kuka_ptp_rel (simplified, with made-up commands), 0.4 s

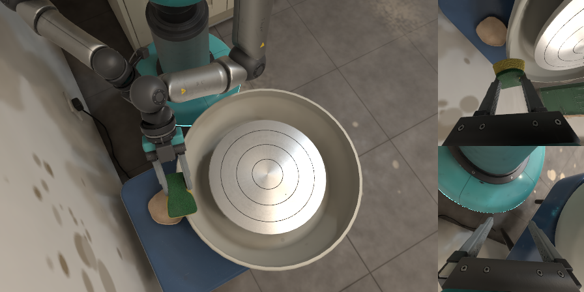R joints 19 39 -72 118 41 -70 84, 186 -14 39, -8 34 -94, 26 92 31, 80. L joints 10 8 -32 118 -23 -103 55, 415 139 179, 54 34 -77, -53 85 0, 40. Torso joints 8. Camera 525 263 903, -30 -8 -95, -29 96 1

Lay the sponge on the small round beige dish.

R: PTP_REL {A1 -0.01, A2 -0.02, A3 -0.01, A4 -0.05, A5 -0.01, A6 0.03, A7 -0.02}
L: PTP_REL {A1 6.09, A2 -12.77, A3 -3.15, A4 -26.29, A5 -10.10, A6 4.31, A7 17.13}
L: GRIP(37.2)
